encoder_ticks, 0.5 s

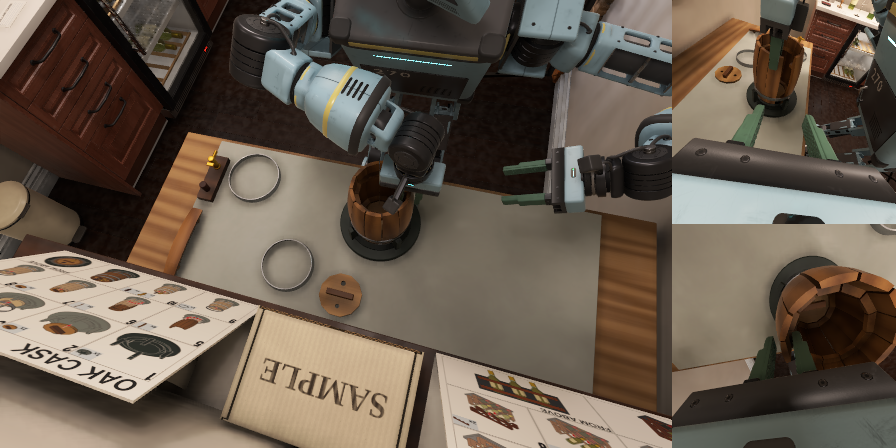R joints 149 2 -106 86 -57 79 76, 453 59 213, -2 2 -100, 0 -100 -2, 24. L joints 99 84 -60 120 -37 62 -58, 405 243 252, 6 -88 -48, -100 -7 0, 54. Torso joints 388. Base. Camera 790 72 929, -31 -19 -93, -27 96 -11
3740,2074,843,3025,1401,2942,2916,24,3180,3000,1362,3415,1631,2751,1386,54,388,0,0,2048

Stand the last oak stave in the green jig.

3786,2127,881,2992,1435,3033,2861,52,3180,2999,1362,3415,1630,2751,1388,54,388,0,0,2048
